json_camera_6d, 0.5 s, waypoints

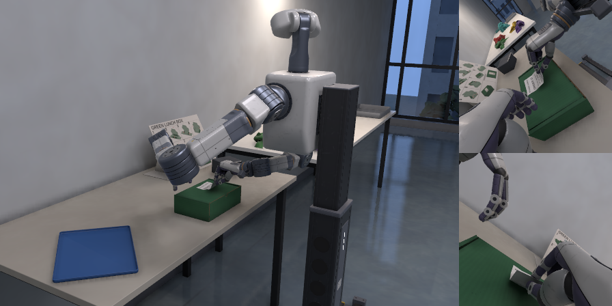R -52 120 1886, -52 68 51, -66 -70 26, 0, tips 17 41 123, 17 51 125, 6 45 63, -10 43 56, -22 42 51. L -184 120 1747, -1 95 31, -48 26 -84, 75, tips 15 -2 124, 21 -92 125, 4 -92 126, -12 -92 122, -28 -94 107. Base. Camera 1509, 3 -96 -26
{"right": {"position": [-0.052, 0.120, 1.886], "rotation": [-0.537, 0.201, -0.819, -0.663, -0.701, 0.262], "gripper": 0.000, "thumb": [0.017, 0.041, 0.123], "index": [0.017, 0.051, 0.125], "middle": [0.006, 0.045, 0.063], "ring": [-0.010, 0.043, 0.056], "little": [-0.022, 0.042, 0.051]}, "left": {"position": [-0.184, 0.120, 1.747], "rotation": [0.877, 0.155, -0.455, -0.481, 0.264, -0.836], "gripper": 0.075, "thumb": [0.015, -0.002, 0.124], "index": [0.021, -0.092, 0.125], "middle": [0.004, -0.092, 0.126], "ring": [-0.012, -0.092, 0.122], "little": [-0.028, -0.094, 0.107]}, "base": [0.000, 0.000, 0.000]}

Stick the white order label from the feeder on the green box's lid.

{"right": {"position": [-0.048, 0.132, 1.886], "rotation": [-0.537, 0.202, -0.819, -0.673, -0.688, 0.271], "gripper": 0.000, "thumb": [0.023, 0.055, 0.118], "index": [0.019, 0.038, 0.119], "middle": [0.006, 0.045, 0.063], "ring": [-0.011, 0.043, 0.056], "little": [-0.021, 0.041, 0.051]}, "left": {"position": [-0.184, 0.119, 1.747], "rotation": [0.877, 0.155, -0.455, -0.481, 0.264, -0.836], "gripper": 0.075, "thumb": [0.015, -0.001, 0.124], "index": [0.021, -0.092, 0.125], "middle": [0.004, -0.092, 0.126], "ring": [-0.012, -0.092, 0.122], "little": [-0.028, -0.094, 0.107]}, "base": [0.000, 0.000, 0.000]}
